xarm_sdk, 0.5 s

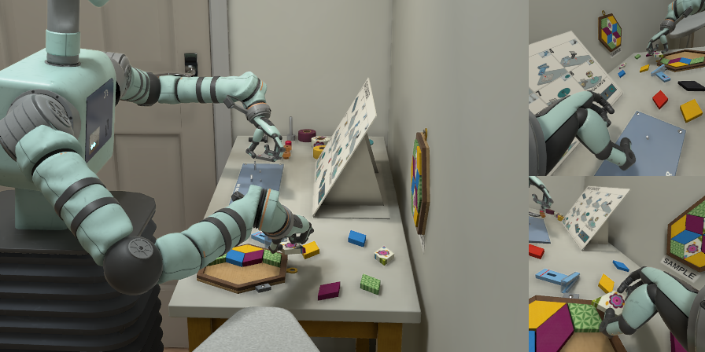R 481 -34 44, -17 44 -88, 83 54 11, 20, tips 14 16 91, 14 61 92, 6 37 53. L 395 360 94, -20 -37 -91, -87 49 0, 31, tips 13 -9 91, 13 -69 91, 5 -37 62. Base. Camera 562 -1456 705, -9 94 -34, 100 8 -2
right.set_servo_cartesian([480.9, -34.1, 43.5, 173.0, -27.1, 126.3])
right.set_gripper_position(212)
right.move_thumb(14.1, 16.4, 90.9)
right.move_index(13.7, 60.8, 91.7)
right.move_middle(5.6, 37.4, 53.3)
left.set_servo_cartesian([394.6, 360.0, 93.8, -179.8, -25.2, -119.3])
left.set_gripper_position(331)
left.move_thumb(12.8, -9.0, 91.0)
left.move_index(12.8, -69.4, 91.1)
left.move_middle(5.1, -36.6, 62.1)
base.move(0.0, 0.0, 0.0)

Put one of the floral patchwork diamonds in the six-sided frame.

right.set_servo_cartesian([437.0, -50.9, 38.9, 170.9, -27.6, 147.6])
right.set_gripper_position(54)
right.move_thumb(14.0, 20.5, 89.5)
right.move_index(14.3, 54.9, 89.8)
right.move_middle(5.5, 37.5, 53.2)
left.set_servo_cartesian([394.5, 360.1, 93.8, -179.8, -25.1, -119.3])
left.set_gripper_position(327)
left.move_thumb(13.0, -8.9, 90.9)
left.move_middle(5.2, -36.6, 62.2)
base.move(0.0, 0.1, 0.0)
